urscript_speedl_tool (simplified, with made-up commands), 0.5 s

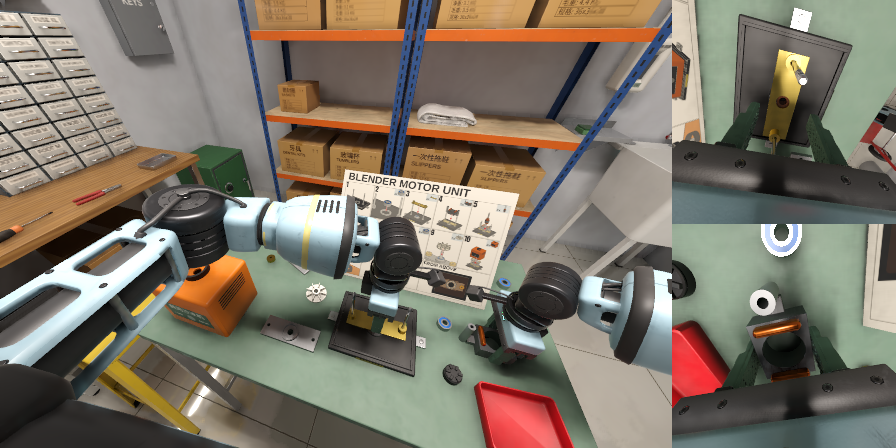R 352 528 214, 0 100 0, 30 0 95, 58. L 95 464 252, -1 100 0, -30 0 -95, 59. Base. Head 12 40. Camera 1346, 0 64 77, 100 0 0

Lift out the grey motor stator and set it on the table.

right: speedl(in_tool([0.000, 0.000, 0.000, 0.00, 0.00, 0.00]), a=5)
right: rq_move(144)
left: speedl(in_tool([-0.001, -0.003, 0.000, 0.00, 0.00, 0.00]), a=5)
left: rq_move(118)
set_base([0.000, 0.000, 0.000])
set_head([0.00, 0.00])
